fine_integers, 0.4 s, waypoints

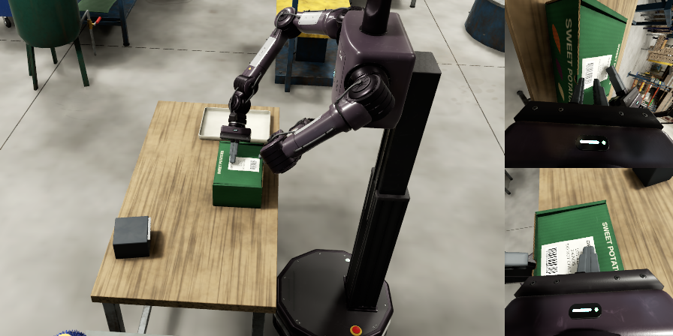R 459 -79 120, 6 71 -70, 100 -9 0, 0. L 343 -78 137, 74 0 -67, 67 0 74, 16. Base. Camera 354 1398 1332, 2 -76 -65, -100 -5 3
45929,-7938,11968,-18429,-16909,-7722,0,34272,-7781,13669,17254,17209,7684,1619,0,0,0

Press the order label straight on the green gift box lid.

46065,-7766,12532,-18488,-16916,-7659,32,36536,-2914,14049,17864,17788,7046,1619,-16,-17,4
